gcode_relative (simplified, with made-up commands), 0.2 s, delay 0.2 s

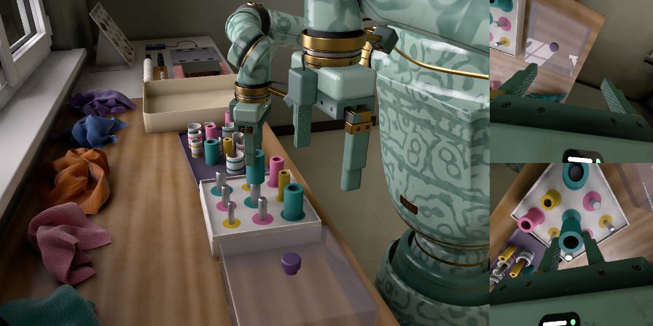R 503 -85 160, 0 -1 -100, 58 81 -1, 38. L 528 229 309, 0 0 -100, 0 100 0, 110. Base. Camera 774 638 552, -29 -83 -47, -94 34 -2

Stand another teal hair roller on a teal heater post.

T1 G91 G1 X-0.4 Y0.2 Z-16.8 A0.0 B0.0 C0.0 S31.2
